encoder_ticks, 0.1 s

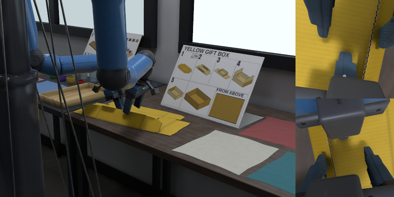R joints -19 -2 96 18 -85 -75, 418 -27 56, 6 35 -94, 100 5 8, 67. L joints -18 0 87 21 -79 -72, 421 24 19, 2 -38 -93, -100 -6 0, 0. Torso joints 757. Base. Camera -770 -973 553, 77 56 -29, 59 -81 1
1834,2029,3140,2253,1086,1192,67,1847,2052,3033,2286,1144,1234,0,757,0,0,2048

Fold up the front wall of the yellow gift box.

1838,2047,3094,2255,1114,1179,66,1847,2059,3007,2287,1159,1227,0,756,0,0,2048
